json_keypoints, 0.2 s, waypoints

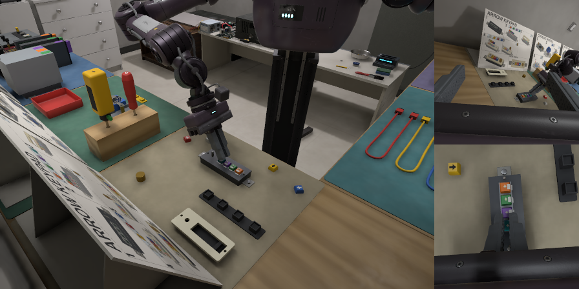R 456 -141 45, 25 45 -86, 88 -48 1, 7. L 528 300 272, 44 -90 -7, -82 -43 39, 110. Camera 1012 -11 501, -77 -20 -60, -25 97 0
{"right": {"points": [426.2, -194.2, 148.5, 444.2, -134.4, 45.2, 467.8, -147.1, 45.4]}, "left": {"points": [475.1, 407.6, 280.9, 474.7, 272.1, 297.6, 580.8, 327.9, 247.3]}}

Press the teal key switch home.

{"right": {"points": [426.0, -194.4, 145.0, 443.3, -134.2, 41.7, 468.3, -147.7, 41.9]}, "left": {"points": [475.3, 407.6, 280.8, 474.9, 272.2, 297.5, 581.0, 328.0, 247.3]}}
